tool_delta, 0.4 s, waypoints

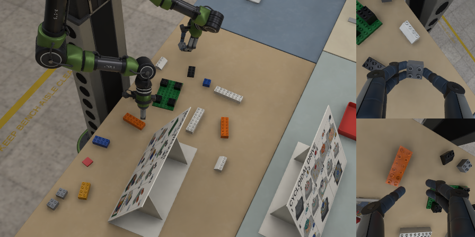R -111 1467 1090, -3 97 24, 5 -24 97, 41, tips 0 -30 145, 12 29 146, -12 29 146. L 54 1459 1455, -42 90 -4, -33 -11 94, 25, tips 0 20 144, 12 -22 146, -12 -22 147. Base. Camera 1536, 2 82 58, 100 -2 0

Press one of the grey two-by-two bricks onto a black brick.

R538439487503488598499t500501499i500500500m500500500 L531427499490490592486t500471485i500527488m500528488 B500500499
